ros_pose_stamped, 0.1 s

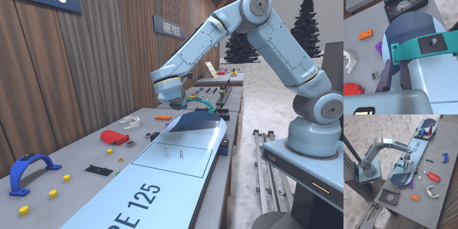R 494 -200 151, -48 -62 -62, -74 66 -8, 17. Base. Camera 715 425 325, -25 -92 -30, -96 28 -7
pose: {position: {x: 0.4941, y: -0.2005, z: 0.1508}, orientation: {x: 0.352, y: -0.829, z: 0.211, w: 0.380}}
gripper: {position: 0.0167}
base: {forward: 0.0000, left: 0.0000, turn_left: 0.000}

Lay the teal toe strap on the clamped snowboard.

pose: {position: {x: 0.4873, y: -0.2008, z: 0.1186}, orientation: {x: 0.381, y: -0.808, z: 0.195, w: 0.405}}
gripper: {position: 0.0098}
base: {forward: -0.0001, left: -0.0001, turn_left: 0.000}
